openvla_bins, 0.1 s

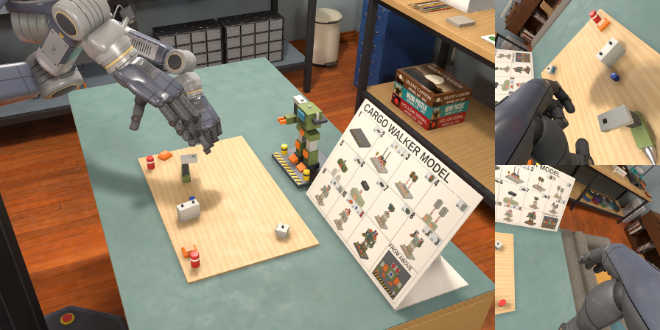R -146 -65 951, 0 81 58, 97 14 -20, 96, tips 15 -12 123, 21 106 124, 4 106 125, -13 107 122, -28 104 102. L -119 -46 1450, 14 77 62, -38 -53 75, 24, tips 17 -20 107, 16 -74 108, 7 -43 75, -10 -40 66, -21 -39 59. Base. Camera 914, -1 -81 -59

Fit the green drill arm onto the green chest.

128 128 128 128 128 128 255 128 128 128 128 128 128 128 128 128 128 128 128 128 128 128 119 133 129 128 140 134 64 128 128 128 128 128 128 128 128 128 128 128 128 128 128 128 128 128 128
